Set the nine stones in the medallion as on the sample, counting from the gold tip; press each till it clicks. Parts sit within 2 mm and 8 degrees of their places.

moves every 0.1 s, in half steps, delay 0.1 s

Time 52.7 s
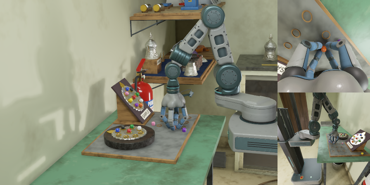C516 R535661687500600500468500405018t500481657i520500657m500519658r481500657e579539684

Rt500505500i496500500m500495500r505500500
R499498498t500501500i496500500m500499500r505500500
R497488495i495500500r500500499e512500507
R490478492t500506497i494500497m500491496r508500496e517500508
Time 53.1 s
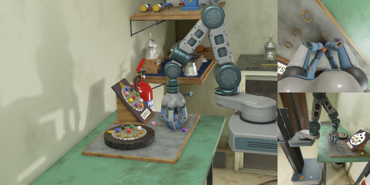C516 R535661686500600500468500405016t500483658i517500658m500518659r483500658e579539684

R476468482500498500500t500514493i484500490m500479489r519500489e513500501
R459464467500496500500t500519490i476500484m500472483r527500484
R440464451500494500500t500515492i481500489m500477487r522500488
R428468440500494500500
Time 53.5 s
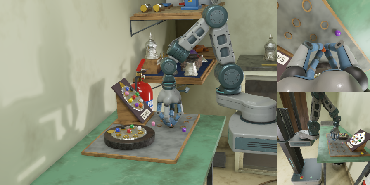C516 R527653680500600500470500405012t500485657i515500657m500516658r484500657e580539683

R420472435500494500500
R419474433500494500500
R419478433500494500500
R423482436500494500500
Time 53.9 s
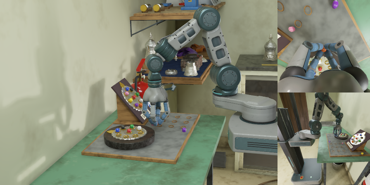C516 R512648668500600500474500404012t500485657i515500657m500516658r484500657e571540677

R432486442498494501500
R445492455499496503500
R462500470
R476506482500498500500t500515492i480500488m500476486r523500487
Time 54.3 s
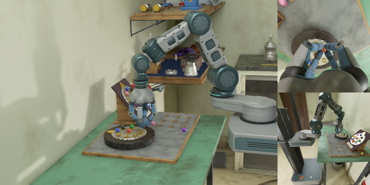C516 R499646657500600500477500403012t500485657i515500657m500516658r484500657e560543670

R489506490t500514493i482500490m500478487r521500488
hold
R500500500499500503500
hold
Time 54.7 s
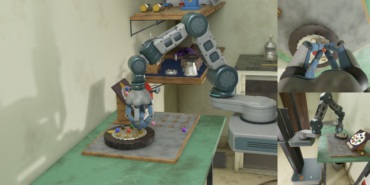C516 R497647655500600500478500403012t500485657i515500657m500516658r484500657e557545668

hold
R501510502
R501520502
R501522502
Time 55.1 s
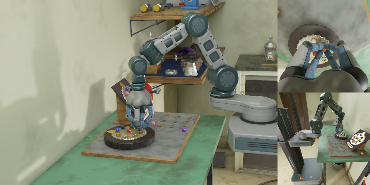C516 R497649655500600500478500403012t500485657i515500657m500516658r484500657e557545668

R500518500
R500516500
R500516500
R500516500
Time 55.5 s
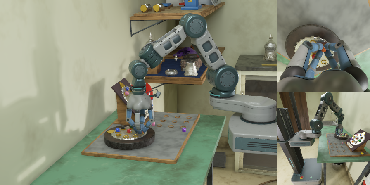C516 R497652655500600500478500402012t500485657i515500657m500516658r484500657e555546668

R500520500t500515492i480500488m499476486r523500487
Rt500517491i477500486m499474484r525500485
Rt500519489i474500484m500471482r528500483
Rt500520489i473500483m500470481r529500482
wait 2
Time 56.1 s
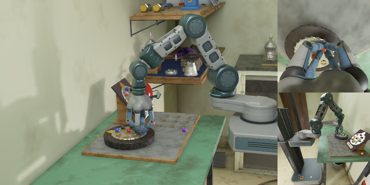C516 R497652655499600500478499403011t500485657i515500656m500515657r485500657e555546668

R501504502t500510495i486500493m500484492r515500492
R501492502t500499500i501500500m500499500r499500500
R508480505t500498500i502500500m500502500r498500500
R517470508t500496500i504500500m500504500r496500500
R541472519t500493500i506500500m500506499r494500499
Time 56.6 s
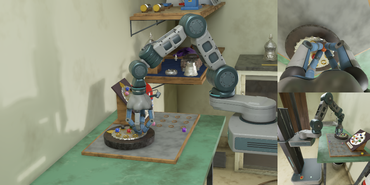C516 R498650655500600500478500402016t500484657i517500657m500518658r482500658e558544669

R562484526
R582494538
R594502542i502500500r499500500
R600510545i502500501
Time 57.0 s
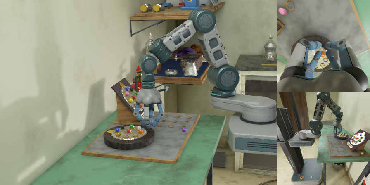C516 R512647662499600500478500403028t500477657i522500657m500523658r477500657e572540675

R600516545
R600518545e573490539
R598518544e570494543
R584518538e560498538
